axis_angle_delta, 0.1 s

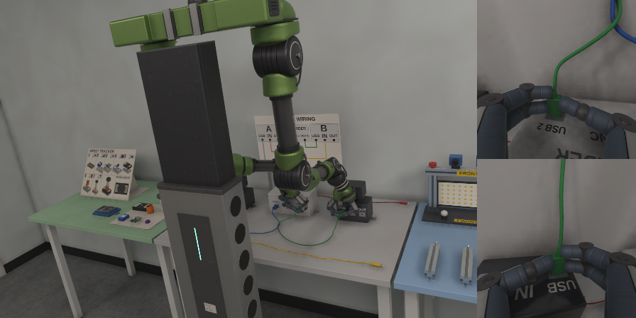R 463 -245 784, 13 22 -97, -19 96 20, 8, tips 0 -11 126, 12 12 129, -12 16 132. L 460 -53 783, 10 -24 -97, 16 96 -23, 8, tips 0 11 125, 12 -12 129, -12 -16 131. Base. Camera -1035 -763 1576, 80 53 -29, 51 -85 -15

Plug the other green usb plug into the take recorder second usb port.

right position: -0.1 -0.1 0.0; gripper: 0.0; thumb: 0.0 -0.1 -0.1; index: 0.0 0.1 -0.1; middle: 0.0 -0.3 -0.4
left position: 0.0 0.0 -0.1; rotation: 0.64 0.31 -0.70 0.6; gripper: 0.1; thumb: 0.0 0.2 0.0; index: 0.0 -0.1 -0.1; middle: 0.0 0.3 -0.3
base: 0.0 0.0 0.0
